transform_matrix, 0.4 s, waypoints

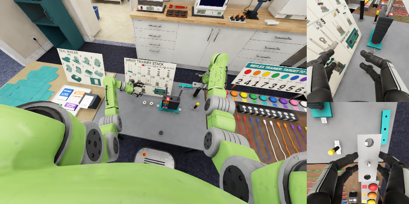R 666 -262 155, 0 0 -100, 100 0 0, 43, tips 18 -4 145, 18 55 146, -18 55 146, -18 -4 146. L 566 196 118, 26 -77 -58, -95 -32 0, 63, tips 18 13 146, 18 -66 147, -18 -65 147, -18 13 147. Base. Camera 102 13 798, 49 10 -87, 19 -98 0
right matrix: 0.002 1.000 0.003 0.666 1.000 -0.002 0.004 -0.262 0.004 0.003 -1.000 0.155; gripper: 0.043; thumb: 0.018 -0.004 0.145; index: 0.018 0.055 0.146; middle: -0.018 0.055 0.146; ring: -0.018 -0.004 0.146
left matrix: 0.187 -0.946 0.264 0.566 -0.544 -0.324 -0.774 0.196 0.818 0.001 -0.575 0.118; gripper: 0.063; thumb: 0.018 0.013 0.146; index: 0.018 -0.066 0.147; middle: -0.018 -0.065 0.147; ring: -0.018 0.013 0.147
base: 0.000 0.000 0.000

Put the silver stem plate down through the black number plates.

right matrix: 0.003 1.000 0.001 0.666 1.000 -0.003 0.004 -0.262 0.004 0.001 -1.000 0.184; gripper: 0.029; thumb: 0.018 0.020 0.129; index: 0.018 0.005 0.138; middle: -0.018 0.004 0.137; ring: -0.018 0.033 0.117
left matrix: 0.185 -0.946 0.265 0.566 -0.544 -0.324 -0.774 0.195 0.819 -0.001 -0.574 0.118; thumb: 0.018 0.013 0.147; middle: -0.018 -0.066 0.147; ring: -0.018 0.012 0.146
